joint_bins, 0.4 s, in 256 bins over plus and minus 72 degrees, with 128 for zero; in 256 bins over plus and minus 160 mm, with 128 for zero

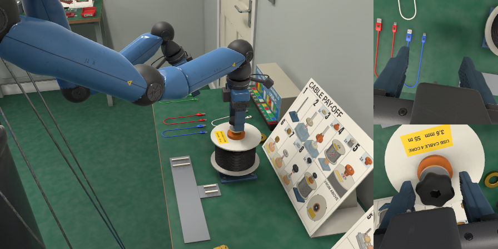R joints -31 45 49 0 -94 -147, 595 96 998, 0 1 -100, 3 100 1, 62. L joints 16 0 118 7 -95 -14, 494 308 1019, 42 0 -91, 0 -100 0, 70. Torso joints 802. Base. Camera 325 -858 1630, 10 83 -54, 99 -14 -4

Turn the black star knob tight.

128 128 128 128 128 117 168 128 128 128 128 128 128 189 128 128 128 128
